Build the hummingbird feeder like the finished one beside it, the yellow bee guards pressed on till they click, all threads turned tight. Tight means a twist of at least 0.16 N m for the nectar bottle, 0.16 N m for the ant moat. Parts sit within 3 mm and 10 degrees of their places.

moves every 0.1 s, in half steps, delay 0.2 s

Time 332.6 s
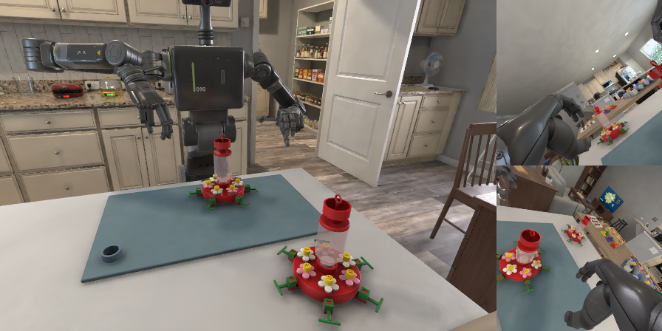C524 R434555430500600500575500434065t515507624i524587625m506587625r490540566l479539560e340508467 L533569467501554416498584554040t515481625i524425625m506426625r490460566l479461559e558568594

hold
hold
hold
hold
hold
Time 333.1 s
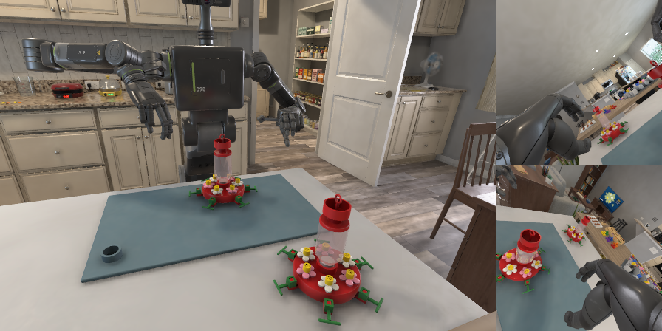C524 R434555430500600500575500434065t515507624i524587625m506587625r490540566l479539560e340508467 L533569467501554416498584554040t515481625i524425625m506426625r490460566l479461559e558568594

hold
hold
hold
hold
hold
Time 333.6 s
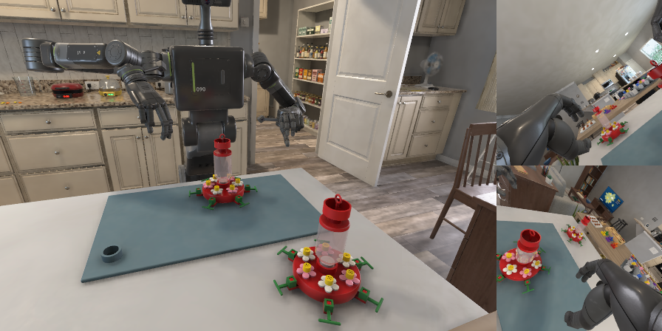C524 R434555430500600500575500434065t515507624i524587625m506587625r490540566l479539560e340508467 L533569467501554416498584554040t515481625i524425625m506426625r490460566l479461559e558568594

done
